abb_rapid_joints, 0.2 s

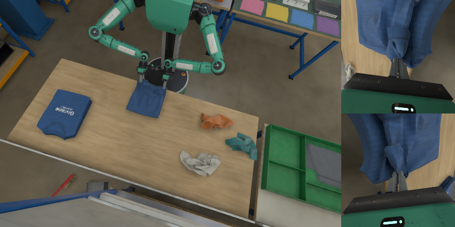R joints 69 33 -106 120 24 -81 10, 513 -96 855, 58 0 -81, 81 0 58, 4. L joints 73 34 -111 121 24 -79 15, 511 106 856, 59 1 -80, -80 -1 -59, 3. Torso joints 691. Base. Camera 1237 273 2123, -38 -4 -93, -28 96 8
T_ROB_R: MoveAbsJ [68.9,33.4,-105.8,120.3,24.0,-80.8,10.4], vmax, fine, tool0;
T_ROB_R: g_MoveTo 4.0;
T_ROB_L: MoveAbsJ [73.1,33.6,-111.2,121.3,23.6,-79.5,14.7], vmax, fine, tool0;
T_ROB_L: g_MoveTo 3.0;
Set_torso [691.2];
Set_base [0.0,0.0,0.0];

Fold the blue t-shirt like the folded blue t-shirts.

T_ROB_R: MoveAbsJ [68.5,33.4,-106.1,120.6,22.7,-81.2,10.9], vmax, fine, tool0;
T_ROB_R: g_MoveTo 5.6;
T_ROB_L: MoveAbsJ [72.7,33.6,-111.4,121.6,22.8,-79.8,15.1], vmax, fine, tool0;
T_ROB_L: g_MoveTo 5.4;
Set_base [-0.2,0.0,0.0];
